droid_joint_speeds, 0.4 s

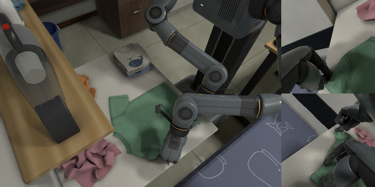R joints 66 -1 -91 87 26 -82 100, 421 246 757, -1 1 -100, 98 18 0, 13, tips 17 26 123, 25 67 125, 6 44 75, -13 40 67. L joints 29 54 -47 101 21 -77 85, 607 294 756, 0 -1 -100, -82 -57 1, 0, tips 9 -52 117, 23 -37 117, 6 -46 63, -14 -42 56. Torso joints 580. Base. Camera 816 426 1496, -33 -47 -82, -82 58 0

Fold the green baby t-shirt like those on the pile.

[0.00, 0.00, 0.00, -0.01, 0.00, 0.01, 0.00, 1.00, 0.005, 0.076, -0.022, -0.007, -0.066, -0.023, 0.000, 0.000, -0.006, 0.000, 0.000, -0.006, 0.00, 0.00, 0.00, 0.00, 0.00, 0.00, 0.00, 1.00, 0.000, 0.000, 0.000, 0.000, 0.000, 0.000, 0.000, 0.000, 0.000, 0.000, 0.000, 0.000, 0.000, 0.000, 0.000, 0.000]
